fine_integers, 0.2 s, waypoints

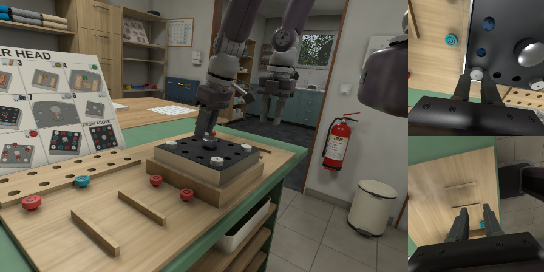R 362 -137 129, 1 0 -100, -100 0 -1, 31. L 474 42 96, 23 -1 -97, -1 100 -1, 24. Base. Camera 121 534 262, 56 -78 -28, -80 -60 9
36220,-13742,12877,-22109,22198,-26,3053,47437,4227,9592,-111,29065,-109,2404,0,0,0

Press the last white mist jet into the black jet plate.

36254,-13738,12854,-22115,22204,-22,3053,47288,4312,8357,-121,29131,-97,1205,3,-2,0
